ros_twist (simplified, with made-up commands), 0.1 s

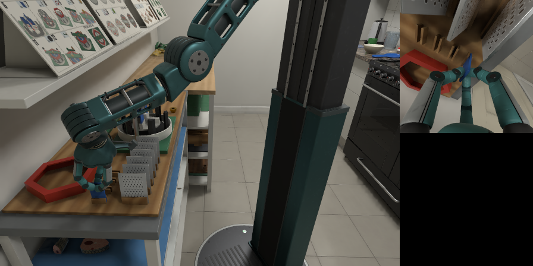R 559 -14 77, 17 -12 -98, 42 90 -4, 3, tips 0 -12 153, 8 4 151, -7 4 151. Base. Camera 525 600 527, -35 -81 -47, -92 40 0

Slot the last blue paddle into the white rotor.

twist: {linear: {x: -0.001, y: -0.002, z: 0.048}, angular: {x: 0.00, y: 0.00, z: 0.00}}
gripper: {position: 0.003}
thumb: {thumb_x: 0.000, thumb_y: 0.000, thumb_z: 0.000}
index: {index_x: 0.000, index_y: 0.000, index_z: 0.000}
middle: {middle_x: 0.000, middle_y: 0.000, middle_z: 0.000}
cmd_vel: {linear: {x: 0.000, y: 0.000}, angular: {z: 0.00}}
